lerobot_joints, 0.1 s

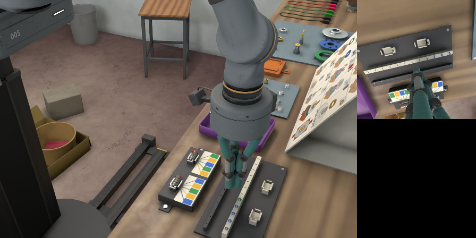R joints 7 -9 59 92 -8 33 -37, 626 -9 855, 1 0 -100, 50 -87 0, 2. Torso joints 841. Camera 760 -522 1391, -35 72 -60, 90 43 -1
{"j1.pos": 7.5, "j2.pos": -8.9, "j3.pos": 58.9, "j4.pos": 91.9, "j5.pos": -8.2, "j6.pos": 33.3, "j7.pos": -37.4, "grip.pos": 2, "t1.pos": 841.3}

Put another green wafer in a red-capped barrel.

{"j1.pos": 9.2, "j2.pos": -9.9, "j3.pos": 53.4, "j4.pos": 105.9, "j5.pos": -5.5, "j6.pos": 23.8, "j7.pos": -35.9, "grip.pos": 0, "t1.pos": 841.3}
